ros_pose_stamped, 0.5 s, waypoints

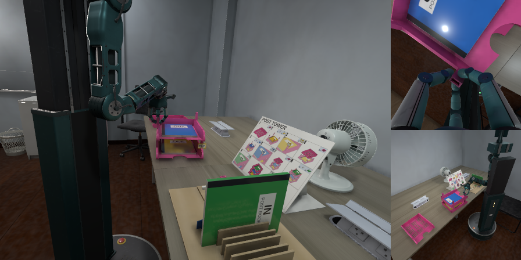R 54 346 957, -16 29 -94, 48 -81 -33, 10, tips 0 -14 153, 12 7 152, -12 7 152. Base. Camera 584 -561 1211, -32 91 -27, 94 35 7
pose: {position: {x: 0.0541, y: 0.3461, z: 0.9575}, orientation: {x: -0.951, y: -0.259, z: 0.040, w: 0.163}}
gripper: {position: 0.0105}
thumb: {thumb_x: 0.0000, thumb_y: -0.0136, thumb_z: 0.1526}
index: {index_x: 0.0117, index_y: 0.0067, index_z: 0.1518}
middle: {middle_x: -0.0116, middle_y: 0.0067, middle_z: 0.1517}
base: {forward: 0.0000, left: 0.0000, turn_left: 0.000}

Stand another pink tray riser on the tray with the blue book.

pose: {position: {x: 0.0545, y: 0.3459, z: 0.9509}, orientation: {x: -0.951, y: -0.259, z: 0.040, w: 0.163}}
gripper: {position: 0.0000}
thumb: {thumb_x: 0.0000, thumb_y: -0.0104, thumb_z: 0.1511}
index: {index_x: -0.0007, index_y: -0.0009, index_z: 0.1450}
middle: {middle_x: 0.0007, middle_y: 0.0001, middle_z: 0.1451}
